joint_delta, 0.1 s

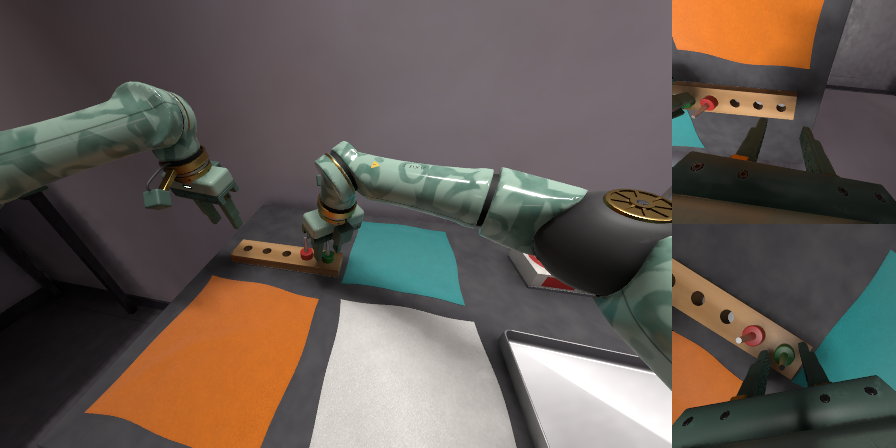R joints 115 -5 -96 64 -110 88 -1, 595 111 901, 18 18 -97, 71 -71 0, 40. L joints 123 61 -90 104 128 -109 70, 563 320 978, 25 -4 -97, 14 99 0, 46. Torso joints 184. Base. Camera 225 18 1234, 81 16 -57, 20 -98 0

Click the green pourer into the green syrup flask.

R491501497504495492509500 B500500500
